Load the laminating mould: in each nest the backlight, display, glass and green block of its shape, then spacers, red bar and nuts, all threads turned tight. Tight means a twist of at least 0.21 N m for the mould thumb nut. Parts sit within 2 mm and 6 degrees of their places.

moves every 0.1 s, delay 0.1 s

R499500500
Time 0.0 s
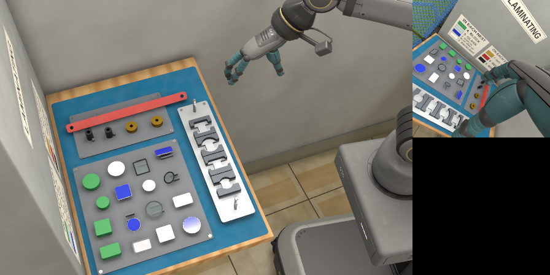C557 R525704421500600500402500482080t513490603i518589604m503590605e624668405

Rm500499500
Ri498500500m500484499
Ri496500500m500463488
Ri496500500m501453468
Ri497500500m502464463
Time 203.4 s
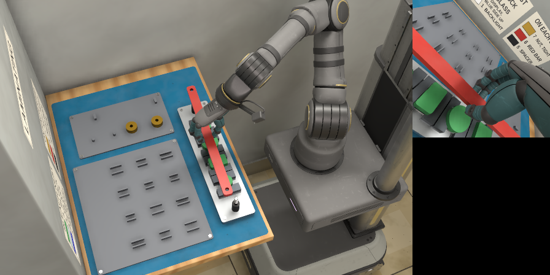C557 R503767426500600500405500468017t513523604i520553605m506553605e575735497

R508512495
hold
hold
hold
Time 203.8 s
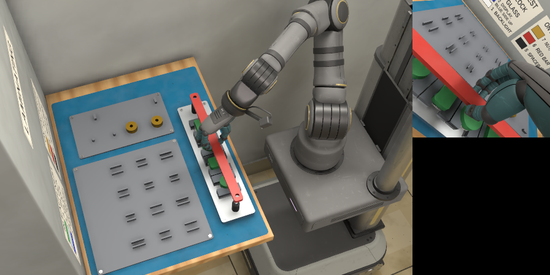C557 R506770425500600500406500467017t513523604i520553605m506553605e576736498

hold
R499500499
R498501500502500501500
R498503500
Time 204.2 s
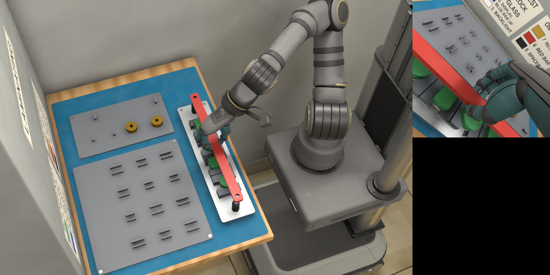C557 R505771425500600500406500467017t513523604i520553605m506553605e576736498

R498504500502500501500
R499505500
R499506500
R499506500
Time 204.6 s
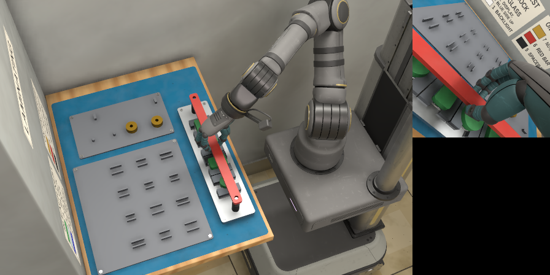C557 R505772425499600502406500467017t513523604i520553605m506553605e576735498

hold
hold
hold
Ri499492498m499491496
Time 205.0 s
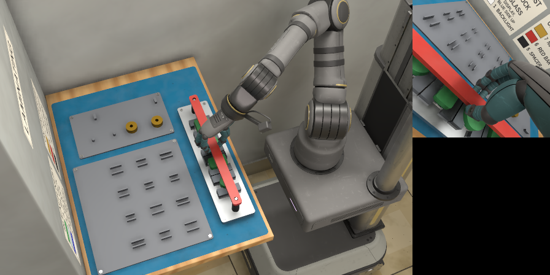C557 R505773425499600502406499467017t513523604i520553605m506553605e576735498

hold
hold
R500502500
R500506500
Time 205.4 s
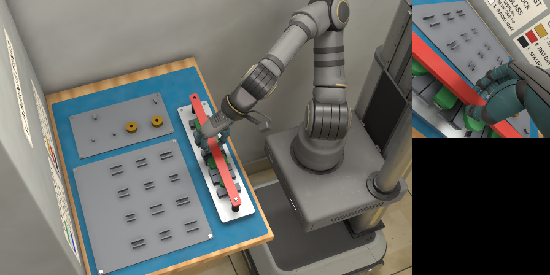C557 R505774425499600502406499467017t513523604i520553605m505553605e576735498

R499510500
R499511500
R499508500
hold
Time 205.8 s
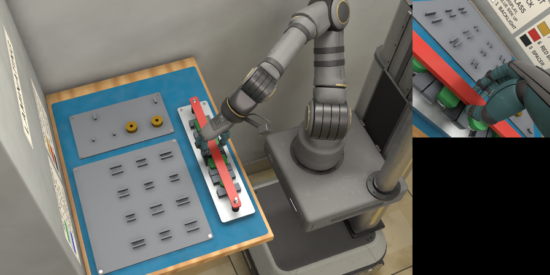C557 R505777425499600502406499467017t513523604i520553605m505553605e576736498

hold
hold
Rt501514496i499493498m499492496
R499500500t500506499i500497499m500497499
Rt500499500i500501500m500501500
